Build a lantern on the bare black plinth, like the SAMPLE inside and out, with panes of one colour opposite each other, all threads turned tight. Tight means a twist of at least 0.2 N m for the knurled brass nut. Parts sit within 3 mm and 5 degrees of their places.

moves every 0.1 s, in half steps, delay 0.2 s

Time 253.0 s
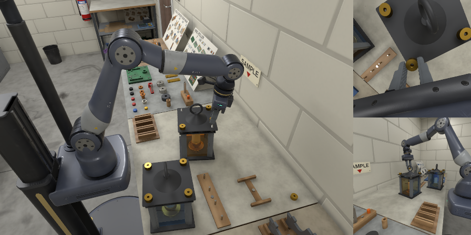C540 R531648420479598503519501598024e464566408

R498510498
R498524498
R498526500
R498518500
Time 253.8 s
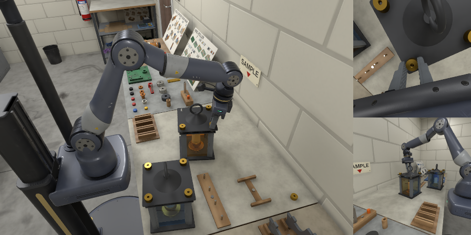C540 R531653420479598503517501599024e465567408

R498502500500500500517
hold
hold
hold
R498498498499500488500
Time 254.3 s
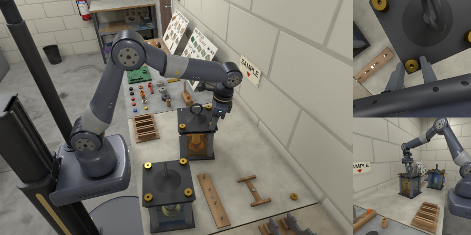C540 R531654420479598503517501599038e465567409

R500498498494500466500
R498496498495500462500
R498496500497500480500
hold
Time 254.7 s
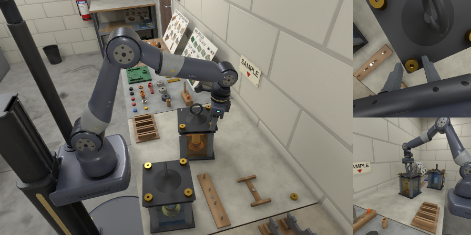C540 R531654420491600501517501599041e460564409

hold
hold
R498498498500500498460
hold
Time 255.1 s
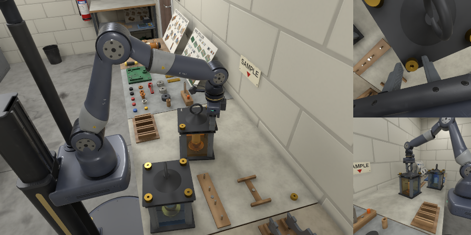C540 R531654420499600500517500599041e456562408

R498498500500500500500
hold
hold
hold
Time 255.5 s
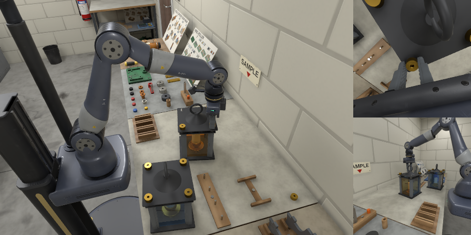C540 R531654420500600500517500599024e455562408

hold
R498500500
R498502500
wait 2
R498502500500550500500
R498502500500598500500
R498502500500616500500
R498502500500618500500
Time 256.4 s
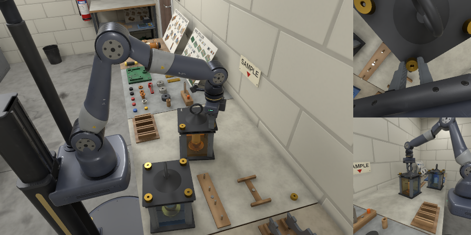C540 R531654420500600500540500591024e456562408

R498502500500618500500
R498502498500618500500
R498502498500620500500
R498502498500618500500
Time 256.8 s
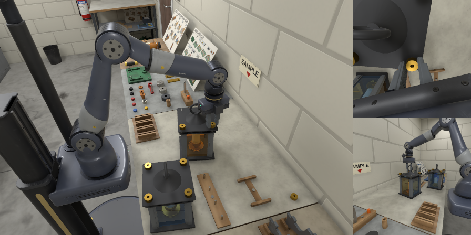C540 R531654420500600499596500527024e455562409

R498502500500618500500
R498502500500620500500
R498502500500618500500
R498502500500620500500
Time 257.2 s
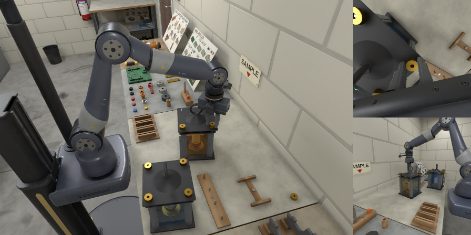C540 R531654420500600499582500443024e456562409

R498502500500618500500
R498502500500618500500
R498502500500618500500
R498502500500618500500
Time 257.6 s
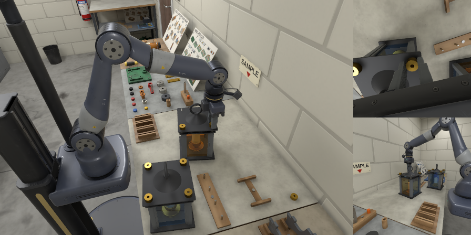C540 R531654420500600499508499400024e456562409

R498502500500620500500
R498502500500618500500
R498502500500620500500
R498502500500620500500
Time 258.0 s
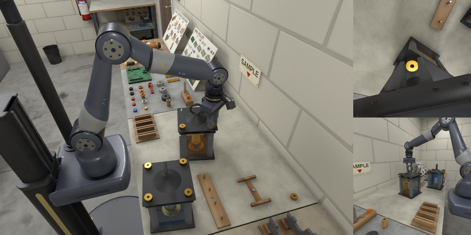C540 R531654420500600500428500430024e456562408

R498502500500620500500
R498502500500620500500
R498502500500620500500
R498502500500620500500
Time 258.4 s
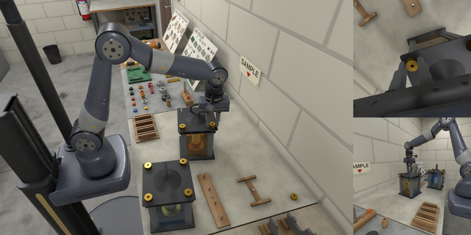C540 R531654420500600500401500511024e456562408

R498502500500618500500
R498502500500610500500
R498502500500572500500
hold
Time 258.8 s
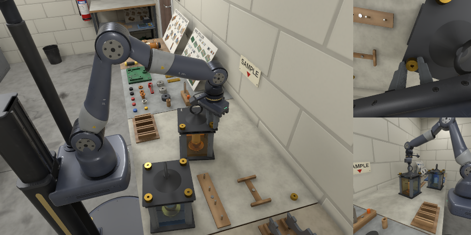C540 R531654420500600500446500584024e456562408

hold
hold
R498502500500502500510
R498502500500502500507
hold
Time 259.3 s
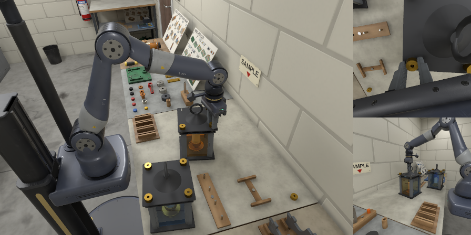C540 R531654420500600500464501593024e456562408

hold
hold
hold
R500498498500472500500
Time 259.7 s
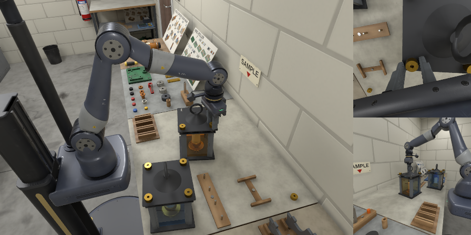C540 R531654420500600500464500593031e456562408

R500498498500426500500
R498498498500392500500
R498498500500384500500
R498498500500382500500
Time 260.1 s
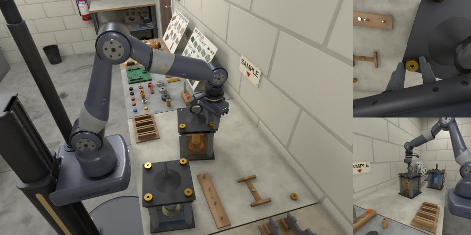C540 R531654420500600499433500574031e456562409

R498500498500380500500
R498500498500382500500
R500498498500382500500
R500498500500380500500
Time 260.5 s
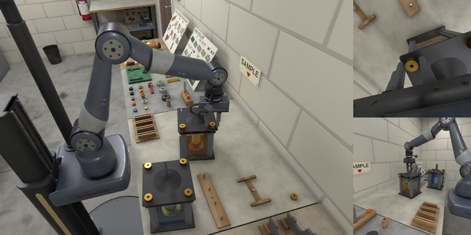C540 R531654420500600499400500495031e456562409

R498500500500380500500
R498500500500380500500
R498498498500382500500
R498498498500380500500
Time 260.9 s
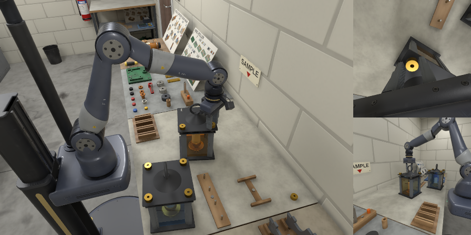C540 R531654420500600499442500419031e456562409

R498498498500382502500
R498498500500384500500
R500500500500382500500
R498498498500380500500
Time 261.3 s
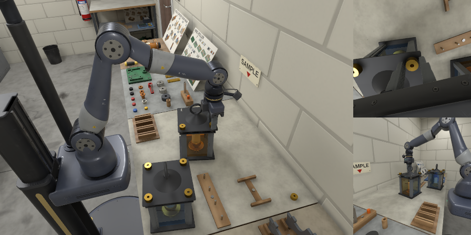C540 R531654420500600499527500404031e456562408

R498500498500380500500
R498498500500382500500
R500498500500380500500
R500498498500382500500
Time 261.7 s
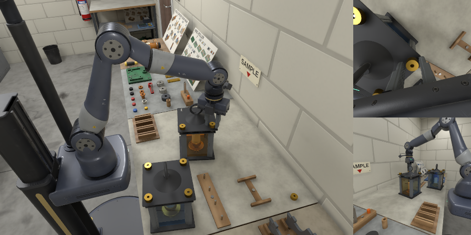C540 R531654420500600500592500461031e456562408

R498500498500384500500
R498500500500380500500
R498498500500380500500
R498498498500410500500
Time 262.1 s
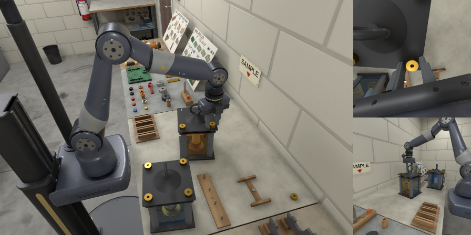C540 R531654420500600499588501548031e456562408

R498498498500456500500
hold
hold
R500498500500500498469
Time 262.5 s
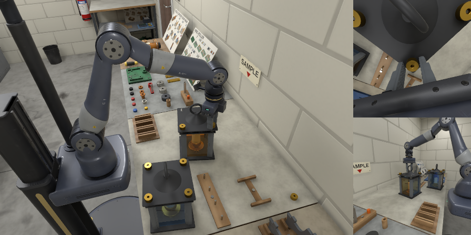C540 R531654420499600499551501586031e456562409

hold
hold
hold
R498500500502508500500
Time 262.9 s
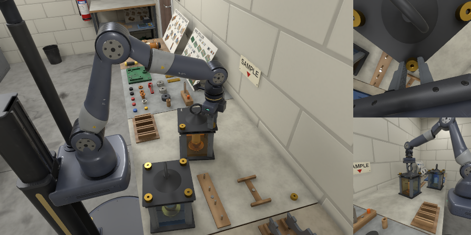C540 R531654420500600499551501586024e456562409

R498500500502550500500
R498500500500596500500
R498500500500616500500
R498500498500618500500
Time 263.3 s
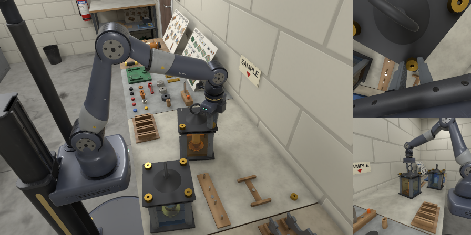C540 R531654420500600499571500570024e456562408

R498500498500620500500
R498500498500618500500
R498500500500620500500
R498500500500620500500
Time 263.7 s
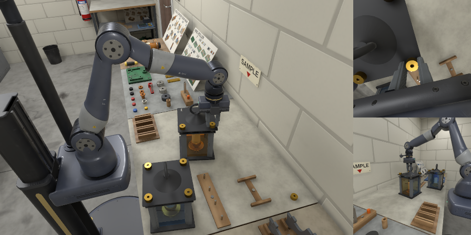C540 R531654420500600499599500489024e456562409

R498500500500618500500
R498500500500618500500
R498500500500618500500
R498500500500620500500
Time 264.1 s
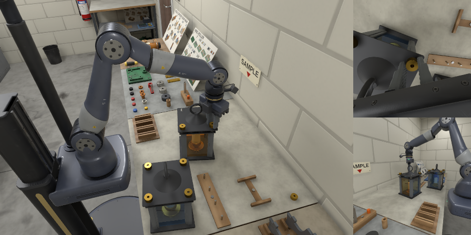C540 R531654420500600499554500416024e456562409

R498500500500618500500
R498500500500620500500
R498500500500618500500
R498500500500618500500
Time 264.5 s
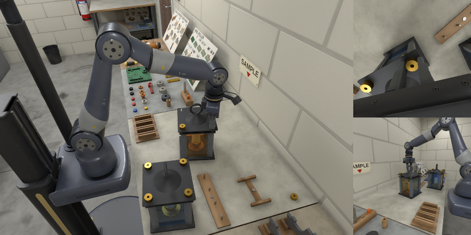C540 R531654420500600500467500406024e456562408

R498500500500620500500
R498500500500620500500
R498500500500620500500
R498500500500620500500
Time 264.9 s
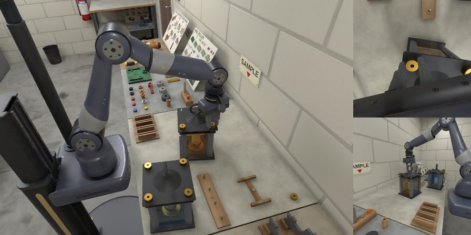C540 R531654420500600500406500466024e456562408

R498500500500618500500
R498500500500618500500
R498500500500620500500
R498500500500610500500
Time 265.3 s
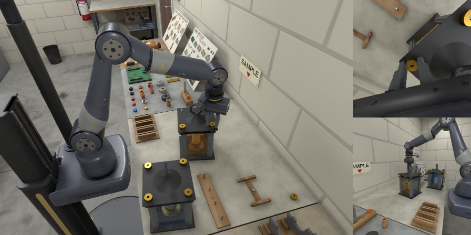C540 R531654420500600500415500553024e456562408

R498500500500566500500
R498500500500524500500
hold
hold
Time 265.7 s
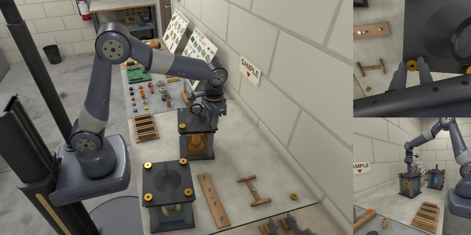C540 R531654420500600500463500593024e456562408

R498500500500500500510
R498500500500500500507
hold
hold
